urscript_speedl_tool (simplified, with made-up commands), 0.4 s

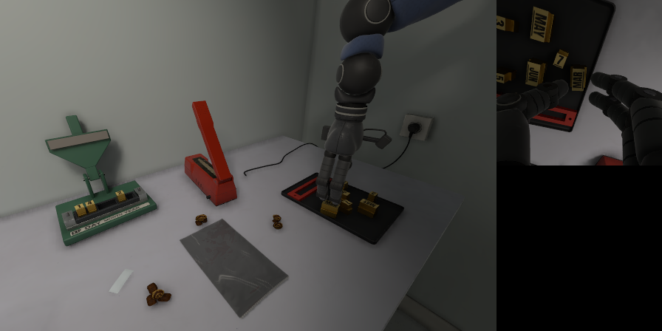R 209 295 467, -1 100 0, -58 -1 -81, 30, tips 0 -27 176, 15 26 178, -15 25 178. Base. Camera 370, 0 44 90, 100 0 0

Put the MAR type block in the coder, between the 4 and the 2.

speedl(in_tool([0.002, -0.001, 0.003, 0.00, 0.00, 0.00]), a=5)
rq_move(205)
set_thumb([0.000, 0.000, 0.000])
set_index([0.000, 0.000, 0.000])
set_middle([0.000, 0.000, 0.000])
set_base([0.000, 0.000, 0.000])
